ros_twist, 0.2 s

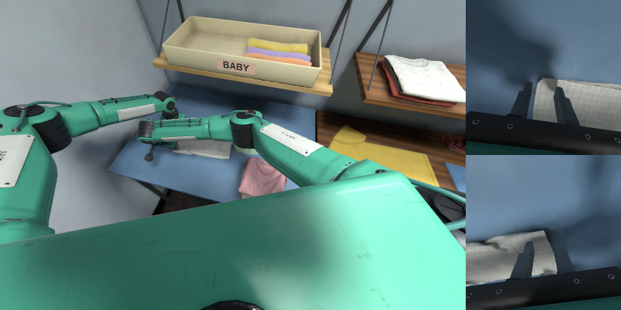R 592 201 32, 27 -13 -95, 36 93 -3, 30. L 691 167 28, 4 -5 -100, -36 -93 3, 34. Base. Camera 122 -10 688, 49 -9 -87, -18 -98 0

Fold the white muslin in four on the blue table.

right_twist: {linear: {x: 0.003, y: -0.002, z: -0.048}, angular: {x: 0.00, y: 0.00, z: 0.00}}
right_gripper: {position: 0.030}
left_twist: {linear: {x: 0.001, y: -0.004, z: -0.039}, angular: {x: 0.06, y: 0.11, z: 0.00}}
left_gripper: {position: 0.034}
cmd_vel: {linear: {x: 0.000, y: 0.000}, angular: {z: 0.00}}
